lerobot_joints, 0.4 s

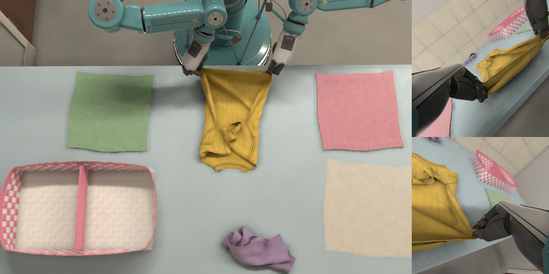R joints 82 23 -94 121 44 -114 137, 432 -100 834, 1 6 -100, 74 -67 -3, 0, tips 15 40 125, 22 50 126, 4 48 125. L joints 53 55 -79 140 3 -71 80, 424 131 831, 22 -17 -96, -95 19 -25, 0, tips 16 -44 125, 23 -55 127, 5 -39 121. Torso joints 241. Base. Camera 932 -64 2042, -23 -1 -97, -1 100 0
{"right_j1.pos": 82.1, "right_j2.pos": 23.1, "right_j3.pos": -94.3, "right_j4.pos": 121.4, "right_j5.pos": 43.8, "right_j6.pos": -114.2, "right_j7.pos": 136.9, "right_grip.pos": 0, "right_thumb_x.pos": 14.6, "right_thumb_y.pos": 39.6, "right_thumb_z.pos": 125.2, "right_index_x.pos": 21.5, "right_index_y.pos": 50.1, "right_index_z.pos": 125.6, "right_middle_x.pos": 4.5, "right_middle_y.pos": 48.0, "right_middle_z.pos": 124.6, "left_j1.pos": 53.5, "left_j2.pos": 54.7, "left_j3.pos": -78.9, "left_j4.pos": 140.2, "left_j5.pos": 2.9, "left_j6.pos": -70.9, "left_j7.pos": 80.3, "left_grip.pos": 0, "left_thumb_x.pos": 15.7, "left_thumb_y.pos": -44.0, "left_thumb_z.pos": 125.1, "left_index_x.pos": 23.1, "left_index_y.pos": -54.8, "left_index_z.pos": 127.0, "left_middle_x.pos": 5.0, "left_middle_y.pos": -38.8, "left_middle_z.pos": 121.0, "t1.pos": 241.4, "forward.pos": 0.0, "left.pos": 0.0, "turn_left.pos": 0.0}

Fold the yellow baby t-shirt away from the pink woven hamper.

{"right_j1.pos": 83.8, "right_j2.pos": 22.4, "right_j3.pos": -98.0, "right_j4.pos": 122.7, "right_j5.pos": 44.6, "right_j6.pos": -115.2, "right_j7.pos": 142.2, "right_grip.pos": 0, "right_thumb_x.pos": 19.0, "right_thumb_y.pos": 74.0, "right_thumb_z.pos": 107.8, "right_index_x.pos": 18.4, "right_index_y.pos": 26.9, "right_index_z.pos": 114.1, "right_middle_x.pos": 5.0, "right_middle_y.pos": 39.0, "right_middle_z.pos": 119.4, "left_j1.pos": 51.8, "left_j2.pos": 55.2, "left_j3.pos": -79.7, "left_j4.pos": 141.9, "left_j5.pos": -0.9, "left_j6.pos": -71.8, "left_j7.pos": 81.2, "left_grip.pos": 0, "left_thumb_x.pos": 18.9, "left_thumb_y.pos": -77.4, "left_thumb_z.pos": 108.5, "left_index_x.pos": 18.2, "left_index_y.pos": -28.7, "left_index_z.pos": 114.7, "left_middle_x.pos": 5.1, "left_middle_y.pos": -36.8, "left_middle_z.pos": 119.1, "t1.pos": 240.1, "forward.pos": 0.0, "left.pos": 0.0, "turn_left.pos": 0.0}
